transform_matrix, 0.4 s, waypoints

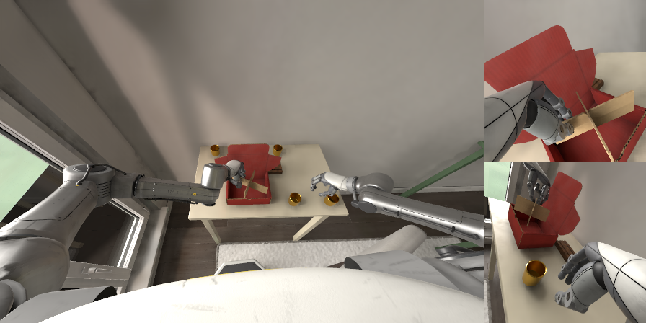R 437 -393 119, 5 15 -99, 82 57 12, 22, tips 15 32 134, 26 70 135, 7 69 135, -11 43 71. L 528 -43 140, 0 -20 -98, -90 43 -9, 0, tips 17 -42 134, 26 -56 136, 7 -58 136, -11 -47 60. Base. Head -6 53. Camera 129 -10 799, 60 -6 -80, -10 -99 0
right matrix: -0.577 0.816 0.046 0.437 0.811 0.565 0.150 -0.393 0.097 0.124 -0.988 0.119; gripper: 0.022; thumb: 0.015 0.032 0.134; index: 0.026 0.070 0.135; middle: 0.007 0.069 0.135; ring: -0.011 0.043 0.071
left matrix: -0.438 -0.899 0.005 0.528 -0.881 0.428 -0.200 -0.043 0.178 -0.092 -0.980 0.140; gripper: 0.000; thumb: 0.017 -0.042 0.134; index: 0.026 -0.056 0.136; middle: 0.007 -0.058 0.136; ring: -0.011 -0.047 0.060
base: 0.000 0.000 0.000
head: -0.101 0.919

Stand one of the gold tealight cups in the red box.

right matrix: -0.634 0.758 0.152 0.412 0.765 0.644 -0.015 -0.482 -0.110 0.107 -0.988 0.098; gripper: 0.021; middle: 0.007 0.070 0.135; ring: -0.011 0.044 0.070
left matrix: -0.159 -0.984 0.083 0.531 -0.972 0.141 -0.189 -0.038 0.175 -0.110 -0.978 0.137; thumb: 0.017 -0.056 0.129; index: 0.024 -0.049 0.132; middle: 0.007 -0.053 0.133
base: 0.000 0.000 -0.001
